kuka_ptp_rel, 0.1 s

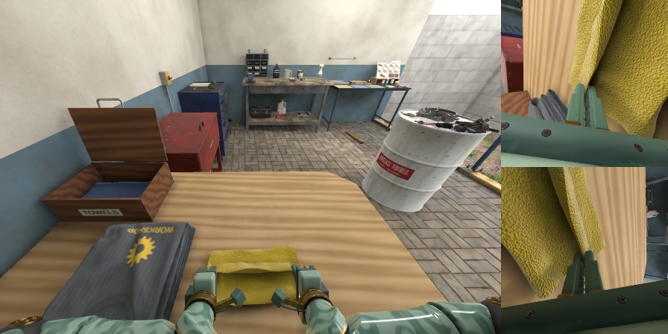R joints 44 43 -97 130 13 -103 38, 376 -137 842, 78 5 -62, 62 1 79, 4. L joints 35 34 -88 127 16 -115 36, 371 114 842, 78 4 -62, -62 -2 -78, 4. Torso joints 344. Base. Head 0 36. Camera 151 0 1396, 81 0 -59, 0 -100 0

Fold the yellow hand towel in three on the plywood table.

R: PTP_REL {A1 -0.87, A2 -0.86, A3 2.33, A4 0.44, A5 3.98, A6 -2.78, A7 0.38}
R: GRIP(19.1)
L: PTP_REL {A1 0.98, A2 0.98, A3 0.49, A4 1.27, A5 2.78, A6 1.22, A7 -1.94}
L: GRIP(19.2)
